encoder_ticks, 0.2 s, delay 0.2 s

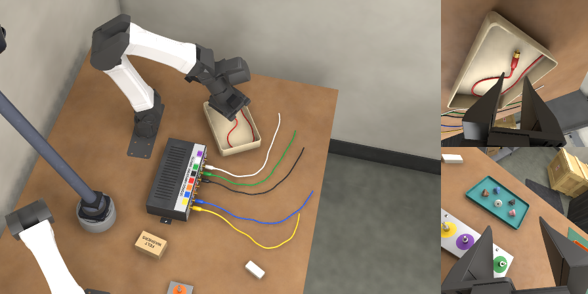R joints -49 -56 167 26 40 102, 286 -317 117, 87 17 -47, 44 -70 56, 75. L joints -13 -20 139 38 89 -50, 288 384 49, 38 8 -92, 55 78 29, 31. Camera 452 -704 1520, -9 54 -84, 98 18 1
1495,1412,3948,2338,2507,3209,75,1903,1818,3633,2482,3065,1475,31

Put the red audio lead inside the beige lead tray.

1495,1412,3948,2338,2507,3209,75,1915,1672,3565,2611,3070,1481,50
